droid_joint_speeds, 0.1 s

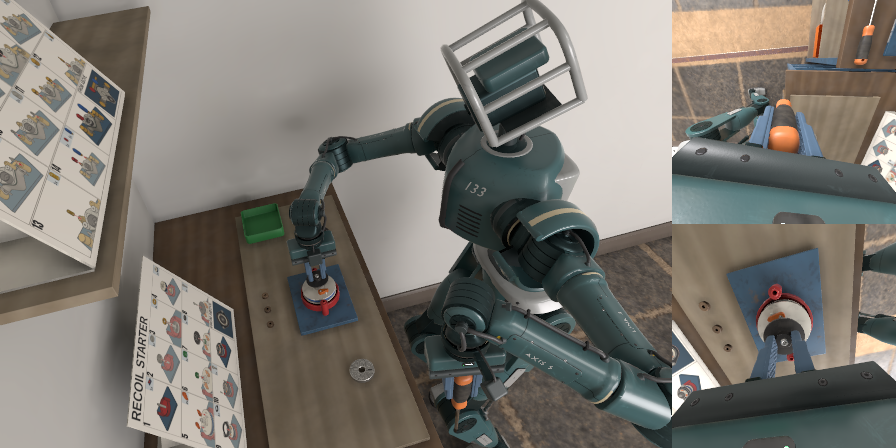R joints 72 28 -73 98 -105 99 -23, 456 -90 112, 1 1 -100, -100 0 -1, 21. L joints 111 89 -83 124 106 -115 116, 296 390 283, -1 4 -100, 98 -20 -2, 29. Torso joints 403. Base. Camera 523 754 1030, -12 -74 -67, -97 24 -10

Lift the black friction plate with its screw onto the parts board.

[0.06, 0.00, 0.04, 0.02, 0.06, 0.07, 0.02, 0.88, 0.00, 0.00, 0.00, 0.00, 0.00, 0.00, 0.00, 1.00, 0.001, 0.000, 0.000, 0.00]
